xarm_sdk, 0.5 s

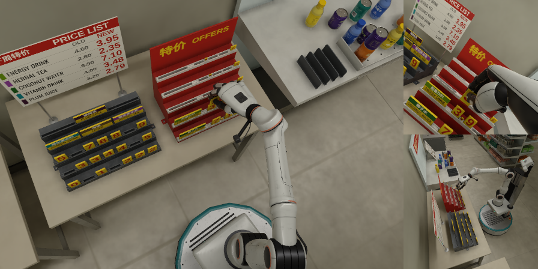R 588 -198 213, 38 1 -92, 92 2 38, 0, tips 25 75 169, 31 96 182, 5 91 183, -13 47 95, -28 47 89. Base. Camera 223 278 1353, 24 -28 -93, -58 -81 9
arm.set_servo_cartesian([587.6, -198.3, 212.8, 157.6, -0.4, 91.1])
arm.set_gripper_position(0)
arm.move_thumb(24.9, 75.4, 168.9)
arm.move_index(30.7, 95.8, 181.5)
arm.move_middle(4.9, 90.9, 182.5)
arm.move_ring(-12.7, 46.8, 95.4)
arm.move_little(-28.1, 47.5, 89.1)
base.move(0.0, 0.0, 0.0)

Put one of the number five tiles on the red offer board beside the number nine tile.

arm.set_servo_cartesian([581.8, -314.0, 195.0, 158.0, -0.3, 92.2])
arm.move_thumb(22.7, 87.4, 162.7)
arm.move_index(30.4, 87.6, 180.1)
arm.move_middle(5.7, 84.4, 180.4)
arm.move_ring(-13.5, 46.4, 95.4)
arm.move_little(-26.6, 47.8, 89.1)
base.move(-0.1, -0.2, 0.0)
